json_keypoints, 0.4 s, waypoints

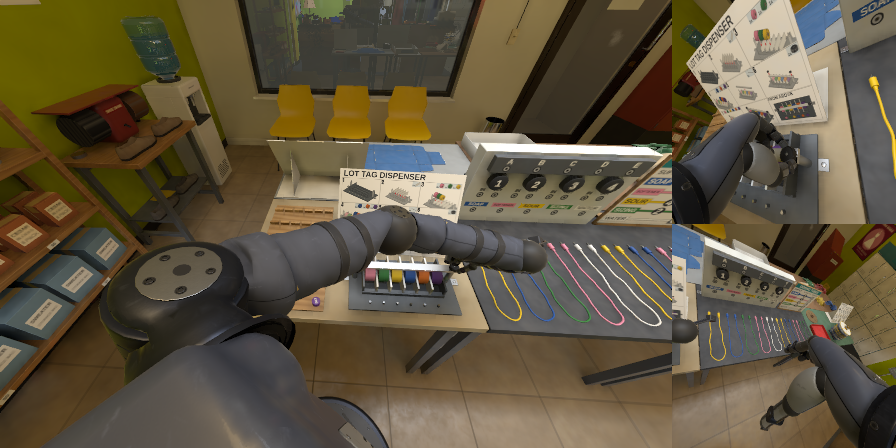R 533 -256 505, 0 0 -100, 100 0 0, 96, tips 15 -12 123, 21 106 124, 4 106 125, -13 107 122, -28 104 102. L 644 83 97, 1 3 -100, -30 -95 -3, 9, tips 16 -30 124, 15 -65 125, 7 -44 67, -10 -40 59, -21 -40 54. Base. Head 46 45. Camera 106 58 681, 49 50 -71, 72 -70 0
{"right": {"points": [532.7, -255.7, 624.8, 474.5, -255.5, 504.9, 590.5, -255.6, 504.8], "thumb": [15.0, -12.0, 123.1], "index": [21.1, 105.7, 124.2], "middle": [3.9, 106.3, 125.3], "ring": [-12.5, 106.7, 121.6], "little": [-28.1, 104.4, 102.2]}, "left": {"points": [643.0, 80.0, 217.1, 639.9, 69.4, 96.7, 648.7, 97.4, 97.5], "thumb": [16.0, -30.4, 123.7], "index": [15.0, -65.4, 124.7], "middle": [6.7, -44.1, 66.8], "ring": [-9.8, -40.1, 58.9], "little": [-20.9, -39.5, 53.6]}, "base": [0.0, 0.0, 0.000], "head": [0.802, 0.794]}

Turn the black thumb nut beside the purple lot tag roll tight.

{"right": {"points": [532.5, -255.4, 624.5, 474.4, -255.2, 504.6, 590.4, -255.3, 504.5]}, "left": {"points": [642.9, 80.4, 217.0, 640.6, 74.4, 96.8, 648.2, 92.9, 97.4], "thumb": [19.9, -64.9, 107.6], "index": [21.3, -31.4, 108.1], "middle": [6.7, -44.1, 63.6], "ring": [-10.3, -41.5, 56.4], "little": [-20.7, -40.0, 52.5]}, "base": [-0.1, 0.0, 0.000], "head": [0.799, 0.794]}
